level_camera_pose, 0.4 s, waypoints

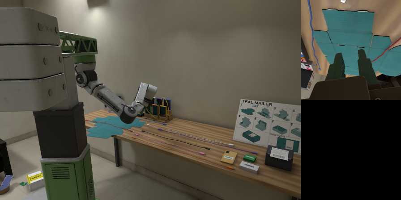R -87 494 1572, -40 85 33, -22 26 -94, 26. Base. Camera 626, -1 25 97, 100 3 0
R478624643460585533478526406026 B500500500

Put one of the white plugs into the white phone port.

R493629637446575538456513411026
